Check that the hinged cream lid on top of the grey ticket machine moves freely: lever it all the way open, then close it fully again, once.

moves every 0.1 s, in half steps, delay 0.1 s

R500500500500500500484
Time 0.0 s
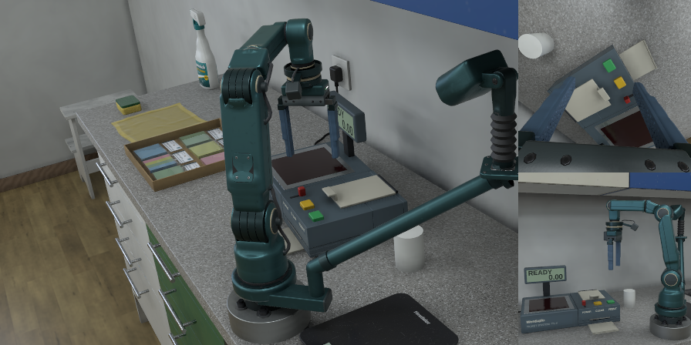C525 R505646573500600500407500537080

R498504504502504498500
R497512510505510493500
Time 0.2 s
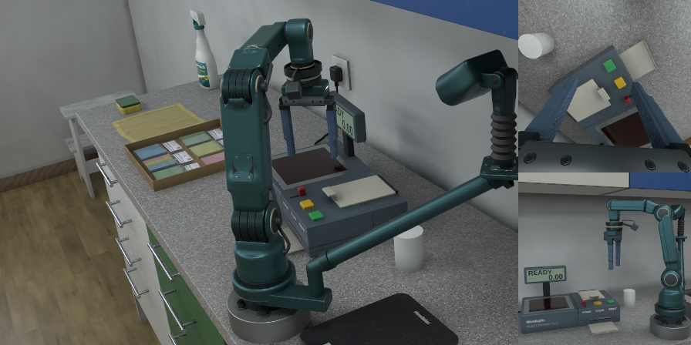C525 R505646573500600500407500537065

R494524521511518487500
R492534529516526480500
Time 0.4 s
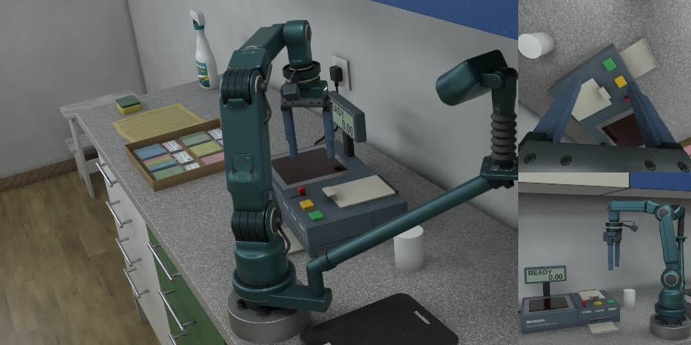C525 R504647574502600502408501539064

R491540535522532478500
R489542537524536476500
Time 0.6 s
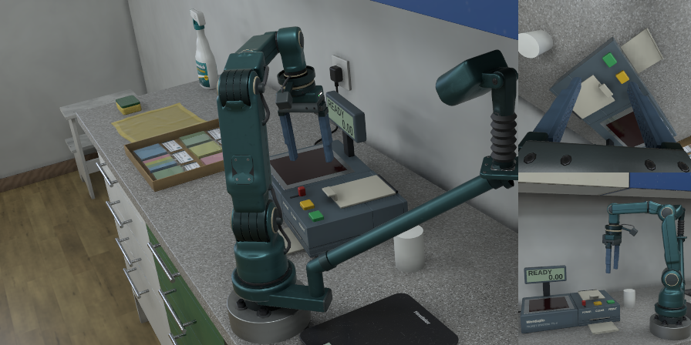C525 R504650576508600506411505546064

R491542537524536476500
R491540537524536476500
